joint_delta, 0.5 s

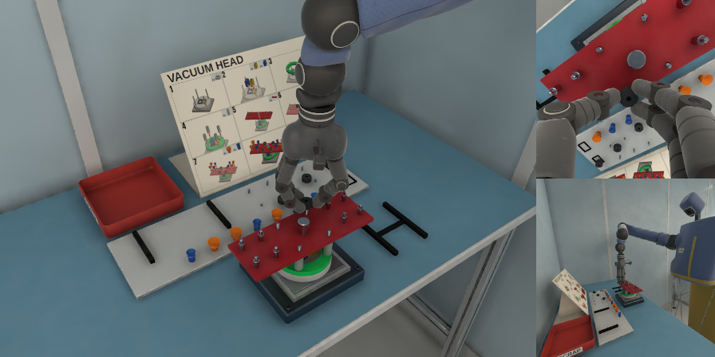R joints 116 32 -115 117 -70 14 112, 674 -118 158, 0 2 -100, 49 87 2, 12, tips 0 -17 175, 15 17 177, -15 18 177. Torso joints 661. Base. Camera 101 261 755, 70 -35 -63, -45 -89 0

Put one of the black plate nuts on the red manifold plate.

R493504499506505485503488t500506498i500495499m500495498 B500500500
